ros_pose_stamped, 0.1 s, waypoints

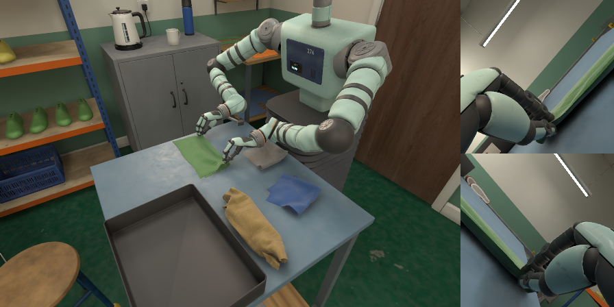R 507 -124 20, 67 0 -74, 74 7 67, 0, tips 14 32 105, 18 41 105, 6 40 105. L 506 80 21, 67 0 -75, -75 6 -66, 0, tips 13 -30 105, 19 -40 105, 6 -41 105. Base. Camera 854 686 576, -41 -68 -60, -85 52 -1
right_pose: {position: {x: 0.5066, y: -0.1239, z: 0.0196}, orientation: {x: 0.636, y: 0.684, z: 0.245, w: 0.261}}
right_gripper: {position: 0.0000}
right_thumb: {thumb_x: 0.0137, thumb_y: 0.0317, thumb_z: 0.1054}
right_index: {index_x: 0.0181, index_y: 0.0415, index_z: 0.1052}
right_middle: {middle_x: 0.0064, middle_y: 0.0404, middle_z: 0.1050}
left_pose: {position: {x: 0.5059, y: 0.0802, z: 0.0206}, orientation: {x: -0.639, y: 0.682, z: -0.243, w: 0.260}}
left_gripper: {position: 0.0000}
left_thumb: {thumb_x: 0.0129, thumb_y: -0.0304, thumb_z: 0.1053}
left_index: {index_x: 0.0186, index_y: -0.0401, index_z: 0.1049}
left_middle: {middle_x: 0.0059, middle_y: -0.0411, middle_z: 0.1051}
base: {forward: 0.0000, left: 0.0000, turn_left: 0.000}

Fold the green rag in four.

right_gripper: {position: 0.0003}
right_thumb: {thumb_x: 0.0162, thumb_y: 0.0605, thumb_z: 0.0918}
right_index: {index_x: 0.0158, index_y: 0.0248, index_z: 0.0969}
right_middle: {middle_x: 0.0039, middle_y: 0.0317, middle_z: 0.1002}
left_pose: {position: {x: 0.5053, y: 0.0799, z: 0.0214}, orientation: {x: -0.639, y: 0.682, z: -0.243, w: 0.260}}
left_thumb: {thumb_x: 0.0160, thumb_y: -0.0594, thumb_z: 0.0918}
left_index: {index_x: 0.0149, index_y: -0.0225, index_z: 0.0957}
left_middle: {middle_x: 0.0040, middle_y: -0.0316, middle_z: 0.0998}
base: {forward: 0.0000, left: 0.0001, turn_left: 0.000}
